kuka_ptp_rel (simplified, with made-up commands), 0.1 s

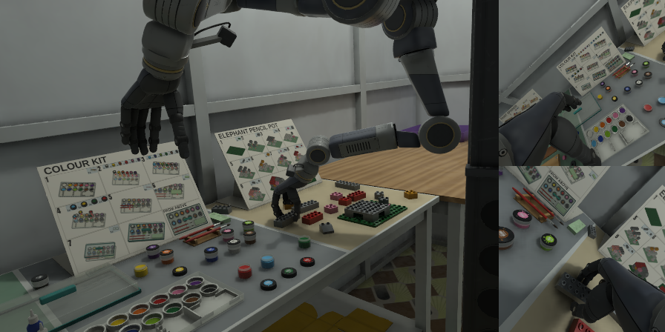R joints 29 -12 -41 89 -25 -47 30, 417 -127 22, 0 0 -100, 99 -16 0, 40, tips 15 19 124, 24 74 126, 6 74 126, -10 40 66, -21 39 59. L joints -2 102 101 113 -68 -98 -129, 363 400 331, 0 0 -100, -95 30 0, 96, tips 15 12 123, 21 -106 124, 4 -106 125, -13 -107 122, -28 -104 102. Torso joints 731. Base. Camera -95 856 422, 53 -82 -21, -85 -52 -9

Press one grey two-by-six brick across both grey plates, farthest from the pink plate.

R: GRIP(13.3)
R: SET_thumb({thumb_x 0.0, thumb_y -1.1, thumb_z -0.1})
R: SET_middle({middle_x 0.0, middle_y 0.9, middle_z 0.1})
